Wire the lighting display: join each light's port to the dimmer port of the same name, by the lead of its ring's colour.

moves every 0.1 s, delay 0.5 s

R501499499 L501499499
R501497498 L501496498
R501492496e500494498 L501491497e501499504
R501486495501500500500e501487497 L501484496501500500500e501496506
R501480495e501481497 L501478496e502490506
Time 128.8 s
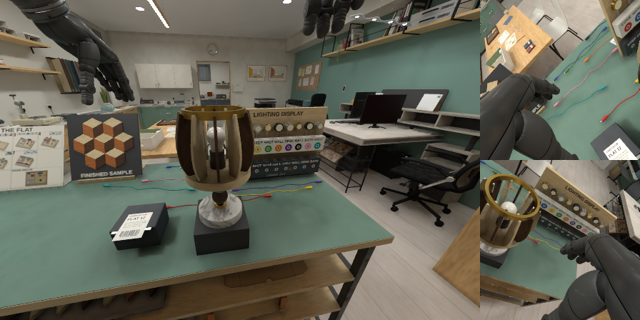C524 R521483294500600500503500600096t515488623i521606624m504606625r487607622l472604602e574488250 L428504345500600500497500400096t515512623i521394624m504394625r487393622l472396602e403508269 E501513

R501476497e499479498 L501475496e506485505
R501471498e495476497 L501470498e511480505
R501470499e495476498 L501470499e512478503
R502472499e496476498 L501472500e510477501
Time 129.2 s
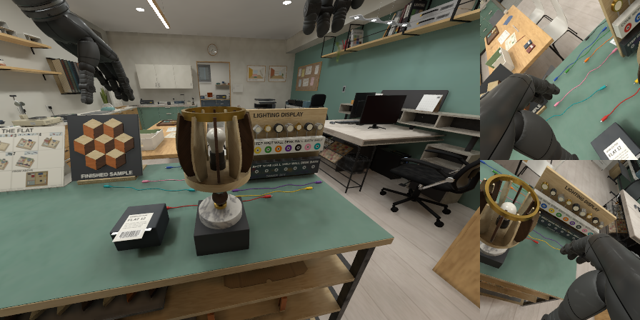C524 R521482295500600500503500600096t515488623i521606624m504606625r487607622l472604602e573489250 L428504346500600500497500400096t515512623i521394624m504394625r487393622l472396602e404510271 E501513

R501473499e497476498 L502473499e509477500
R501475499e498477498 L502474499e507478500
R501476499e499477498 L501475499e507478500
R502476500e499478499 L501477500e506478500
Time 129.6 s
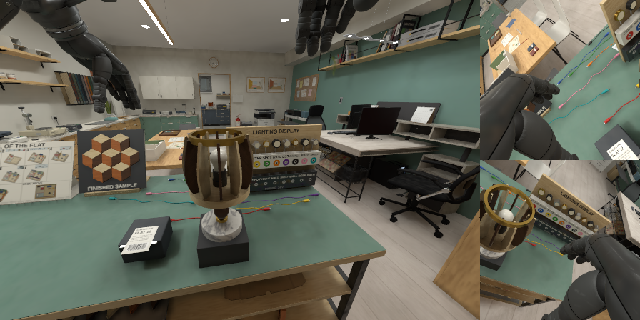C521 R521483301500600501503499600096t515488623i521606624m504606625r487607622l472604602e572491256 L428504352501600501497501400096t515512623i521394624m504394625r487393622l472396602e408513280 E501513

R502476500e499478499 L501476500e507477499
R501478500e500478499 L502477500e505479500
R501477500e499478499 L501476500e506478500
R501476500e499477499 L501477500e506478500
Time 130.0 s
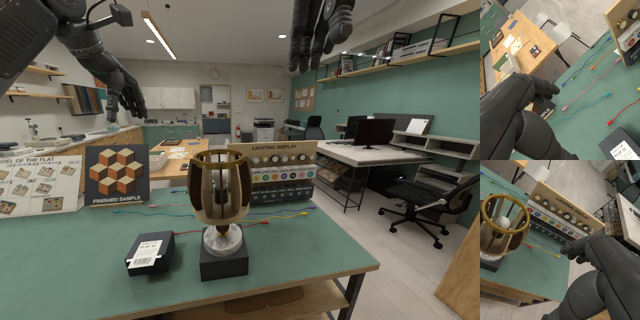C518 R521485307500600500503500600096t515488623i521606624m504606625r487607622l472604602e571493261 L429506358500600501497501400096t515512623i521394624m504394625r487393622l472396602e411516286 E501513

R501476500e499478499 L501477500e506478500
R501478500e499479500 L501478500e506479501
R501479500e500479500 L501478499e505480501
R501478500e500479500 L501478499e505480501
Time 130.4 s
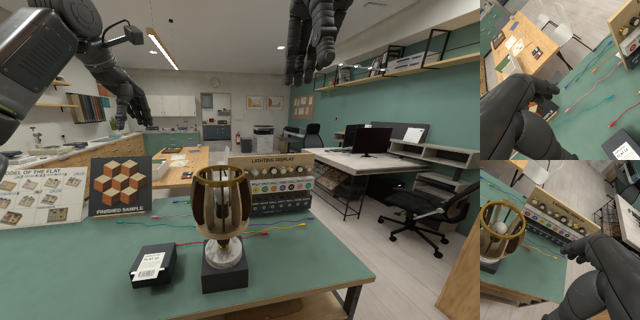C516 R521486312500600500503500600096t515488623i521606624m504606625r487607622l472604602e571494265 L429507363500600501497501400096t515512623i521394624m504394625r487393622l472396602e414517290 E501513

R501478500e500479500 L501478500e505480502
R501479499e500479501 L501479500e505481503
R501483499e503481502 L501483500e501486504
R501488499e505485502 L501488499e498492505
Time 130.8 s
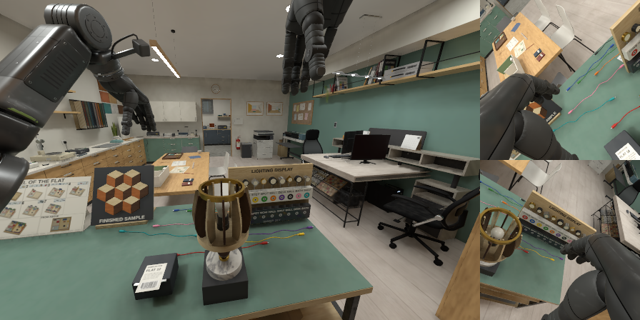C515 R521487316500600500503500600096t515488623i521606624m504606625r487607622l472604602e570495268 L429508367500600500497500400096t515512623i521394624m504394625r487393622l472396602e416518293 E501513

Re504491501 L501494499e499497506
R501498499
R501499499499500500500
L501497498500500500500
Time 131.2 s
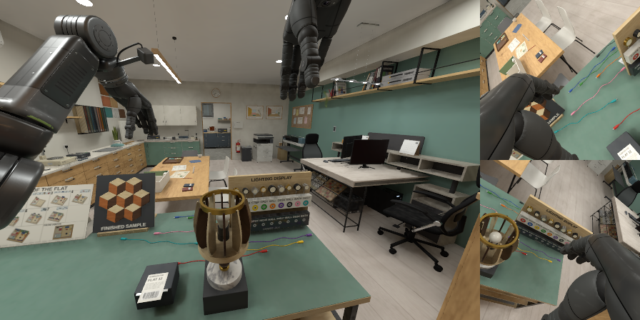C514 R521488318500600500503500600096t515488623i521606624m504606625r487607622l472604602e570496270 L429510369500600501497501400096t515512623i521394624m504394625r487393622l472396602e418520296 E501513

R501498497
hold
hold
Li498500500m500512501r500507501l500501500
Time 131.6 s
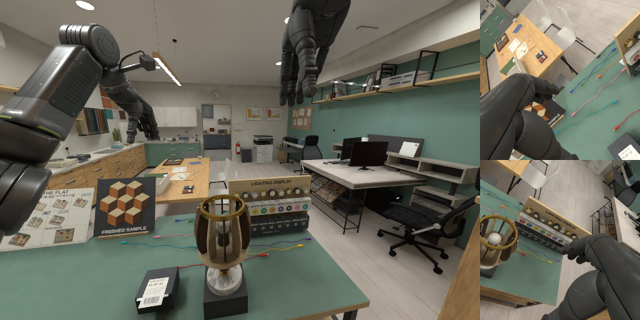C514 R521490319500600500503500600096t515488623i521606624m504606625r487607622l472604602e572497271 L429512369500600500497500400096t515512623i521394624m504394625r487393622l472396602e417523297 E501513

Li496500500m500543488r500533498l502518507
Li495500500m501559464r502562474l505549500
Lm502546454r502556453l507563475
Li498500500m502522464r503533451l505546453
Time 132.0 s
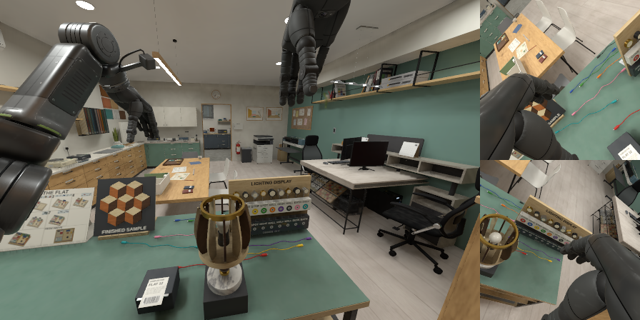C514 R521490318500600500503500600096t515488623i521606624m504606625r487607622l472604602e571497271 L429511369500600500497500400096t515512623i521394624m504394625r487393622l472396602e418523297 E501513

Lm501505484r502508471l504519460
Lm501502493l500501479
L501499498m500500495l501500496
Rm500499500 Lr500500498l501500498
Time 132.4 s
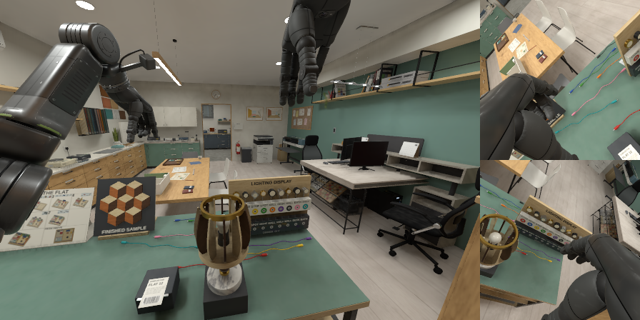C514 R521490318500600500503500600096t515488623i521606624m504606625r487607622l472604602e571497271 L429511369500600500497500400074t515512623i516395624m505451594r488452599l475443603e418523297 E501513

Ri498500500m500488501r500494501l500499500 Lr500499496l500499497
Ri496500500m500457488r500467498l502482507
Ri495500500m502442464r502438474l505451500 Lr500500498l500500499
Ri496500500m502454454r502443453l507437475 Lr500500499l501500500
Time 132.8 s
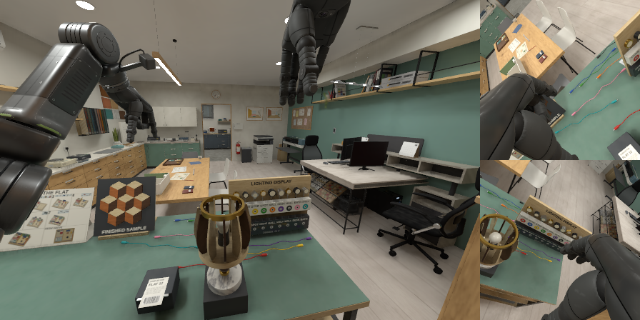C514 R521490318500600500503500600096t515488623i521606624m504606625r487607622l472604602e571497271 L429511369500600500497500400072t515512623i516395624m506456576r490460570l479462562e418523297 E501513

Rm502478464r503467451l505454453
Rr502492470l503481460
Rm500498493r500499490l500499479
Rm500500495l501500496
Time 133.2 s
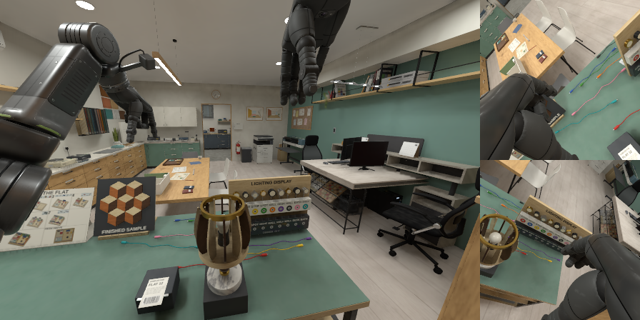C514 R521490318500600500503500600082t515488623i518606624m504565614r487572619l473585609e571497271 L429511369500600500497500400072t515512623i516395624m506456574r490460567l479461560e417523297 E501513

R500502501500499502500t500505501i500490501r500501496l501501496
R497509507499497504500t500510501i500485501e508504503
R494519515497495507500t500511501i500484497e513506505
R491530521494493511500t500511500i500487489r500500499e517510511
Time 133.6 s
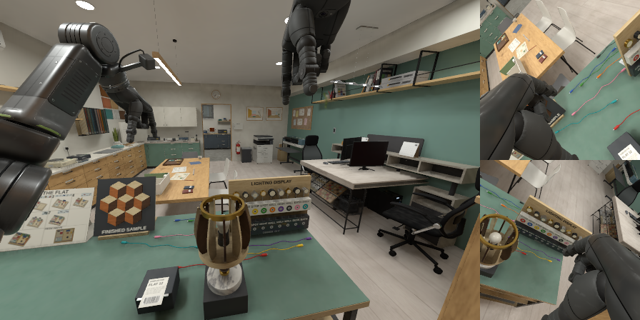C514 R521490318500600500503500600072t515488623i515605624m506543578r490540570l478538563e571497271 L429511369500600500497500400072t515512623i516395624m506456574r490460566l479461560e417523297 E501513

R490537523491493513500t500511495i501487483e519519519
R490541521489493513500t500512487i501489486e519524524
R491543516488494512500t501512483i501490492
R492543510487495511500t501509486i501490498
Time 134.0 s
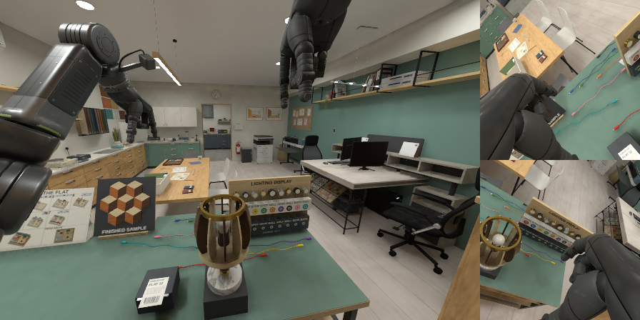C514 R520493322496600498499502600056t515497624i515591624m506544574r490540567l479539560e574498272 L429511369500600500497500400072t515512623i516395624m506456574r490460566l479461560e418523298 E501513

R492543505486495510500t501511493i500495500
R491543502486496509500t500511498i500496501
R492542500485496509500t500506499i501494499m500500499r500500499l500500499
R492540498485497509500t499498500i500498500m501500500l500500501
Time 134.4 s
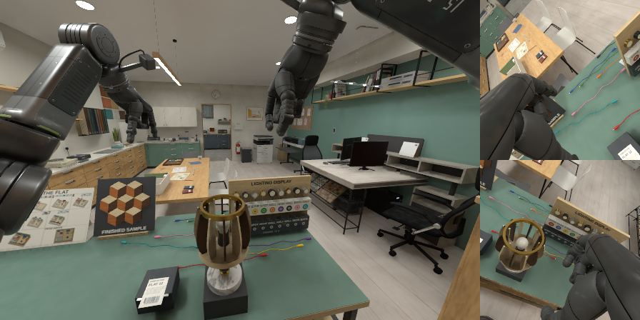C514 R515509329480596483489515598033t516512614i517575608m506544574r490540566l479539559e581507280 L429511369500600500497500400072t515512623i516395624m506456574r490460566l479461560e417523297 E501513

R492538496485497509500t501500500l500500501
R492537494485498509500t501502500m500500501l500500501
R492535492484498509500t501504500i500501500
R492533490484499508500t500507498i501493497m500500499r500500499l500500498
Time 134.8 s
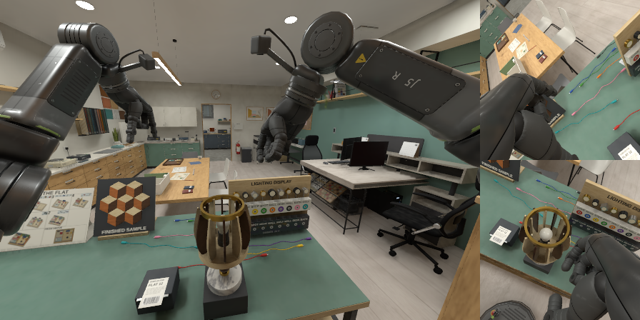C514 R511527331470588463480532593017t516524607i517568608m506544574r490540566l479539559e587518288 L429511369500600500497500400072t515512623i516395624m506456574r490460566l479461560e417523297 E501513

R492530489485499508500t500501500i500501500m500499500r500500501l500500499
R492528488485499508500m500500501r500500501
R493526486484499508500m500500501r500500501l500500501
R493523485484499508500
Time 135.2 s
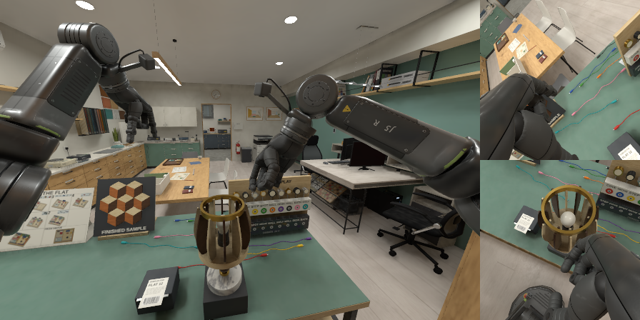C514 R507541328461574445472547583016t517524607i517568608m506544574r490540566l479539560e591530294 L429511369500600500497500400072t515512623i516395624m506456574r490460566l479461560e417523297 E501513

R493519484484499508500
R492516482484499508500
R493514481484500508500
R493511481484500507500
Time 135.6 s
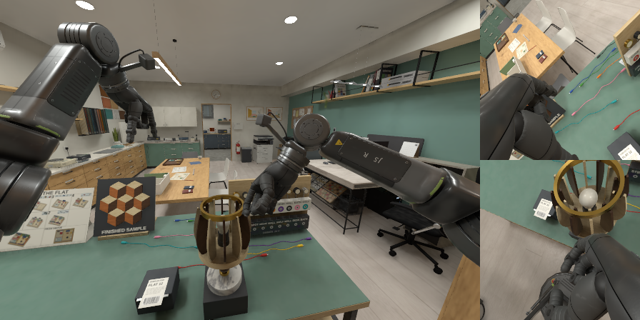C514 R503552323455556430465561571015t517526606i517568608m506543575r490540566l478539559e594541297 L429511369500600500497500400072t515512623i516395624m506456574r490460566l479461560e417523297 E501513

R494510482484500507500
R494509484484500507500
R495508484483501507500e505519499
R495506485483501507500
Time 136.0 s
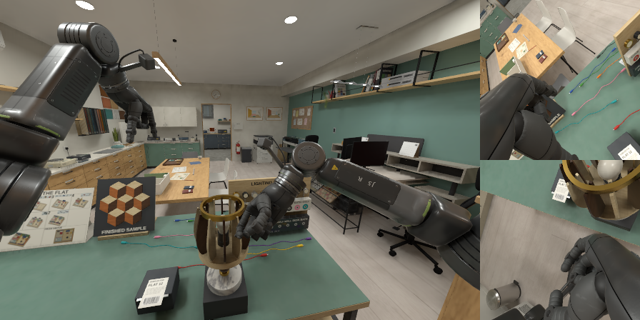C514 R500559316451534420457570557016t517525607i517568608m506543575r490540566l478539560e597551298 L429511369500600500497500400072t515512623i516395624m506456574r490460566l479461560e417523297 E501513

R495504486483501506500
R495502487483501506500 L501498498
R496501488483502505500
R497500489483502505500
